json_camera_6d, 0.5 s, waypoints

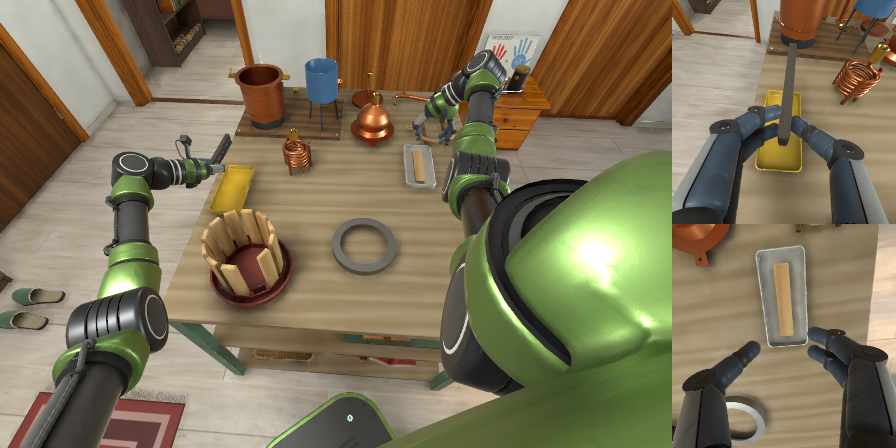R 293 -270 939, 1 46 89, 100 7 -4, 52, tips 0 -35 146, 12 34 147, -12 34 147. L -354 -165 861, 5 -29 96, 100 6 -4, 6, tips 0 13 144, 12 -10 146, -12 -10 146. Base. Head -32 53. Camera 1523, 0 -60 -80
{"right": {"position": [0.293, -0.270, 0.939], "rotation": [0.083, -0.883, 0.462, 0.997, 0.071, -0.044], "gripper": 0.052, "thumb": [0.000, -0.035, 0.146], "index": [0.012, 0.034, 0.147], "middle": [-0.012, 0.034, 0.147]}, "left": {"position": [-0.354, -0.165, 0.861], "rotation": [0.045, -0.956, -0.290, 0.998, 0.058, -0.037], "gripper": 0.006, "thumb": [0.000, 0.013, 0.144], "index": [0.012, -0.010, 0.146], "middle": [-0.012, -0.010, 0.146]}, "base": [0.000, 0.000, 0.000], "head": [-0.557, 0.924]}

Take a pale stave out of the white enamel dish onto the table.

{"right": {"position": [0.293, -0.214, 1.013], "rotation": [0.084, -0.883, 0.461, 0.996, 0.071, -0.044], "gripper": 0.052, "thumb": [0.000, -0.035, 0.146], "index": [0.012, 0.033, 0.147], "middle": [-0.012, 0.034, 0.147]}, "left": {"position": [-0.353, -0.110, 0.934], "rotation": [0.045, -0.956, -0.291, 0.998, 0.059, -0.037], "gripper": 0.000, "thumb": [0.000, -0.007, 0.134], "index": [0.012, 0.008, 0.137], "middle": [-0.012, 0.008, 0.138]}, "base": [0.000, 0.000, 0.000], "head": [-0.557, 0.924]}
